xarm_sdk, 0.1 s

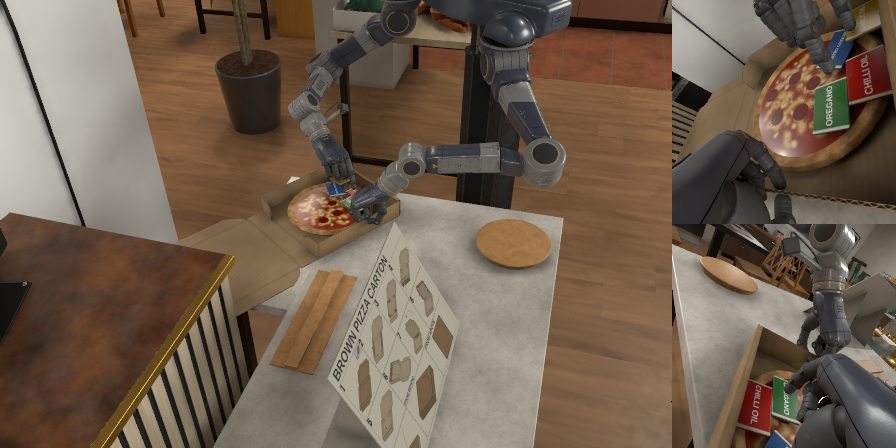R 433 -7 53, -8 27 -96, 12 96 26, 49, tips 15 3 124, 15 91 125, 6 44 75, -10 41 66, -21 40 59. L 488 168 31, 10 9 -99, -63 78 1, 0, tips 17 -40 106, 18 -59 107, 6 -45 63, -10 -43 56, -22 -42 50. Base. Camera 1284 1290 1121, -42 -67 -62, -82 56 -5
right.set_servo_cartesian([432.8, -6.7, 53.4, 165.1, -6.1, 174.4])
right.set_gripper_position(437)
right.move_thumb(15.2, 3.0, 124.3)
right.move_index(15.0, 91.0, 125.1)
right.move_middle(5.7, 43.6, 74.5)
right.move_ring(-9.7, 40.6, 65.8)
right.move_little(-21.2, 39.6, 59.2)
left.set_servo_cartesian([487.9, 167.9, 30.7, 179.7, 7.7, -141.3])
left.set_gripper_position(0)
left.move_thumb(16.5, -39.8, 105.7)
left.move_index(18.3, -59.0, 107.2)
left.move_middle(6.4, -44.8, 62.9)
left.move_ring(-9.9, -43.0, 56.0)
left.move_little(-22.0, -42.1, 50.5)
base.move(0.0, 0.0, 0.0)

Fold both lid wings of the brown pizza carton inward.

right.set_servo_cartesian([438.1, -3.1, 48.0, 165.2, -6.1, 174.4])
right.set_gripper_position(438)
right.move_thumb(14.7, 3.2, 124.3)
right.move_middle(5.7, 43.6, 74.6)
right.move_ring(-10.0, 40.2, 65.4)
right.move_little(-21.3, 39.7, 58.6)
left.set_servo_cartesian([487.2, 168.9, 28.5, 179.5, 7.7, -141.0])
left.set_gripper_position(5)
left.move_thumb(21.4, -48.8, 101.5)
left.move_index(20.2, -48.8, 101.6)
left.move_middle(6.4, -44.9, 63.0)
left.move_ring(-10.0, -43.2, 56.0)
left.move_little(-21.5, -41.7, 50.9)
base.move(-0.1, 0.1, 0.0)
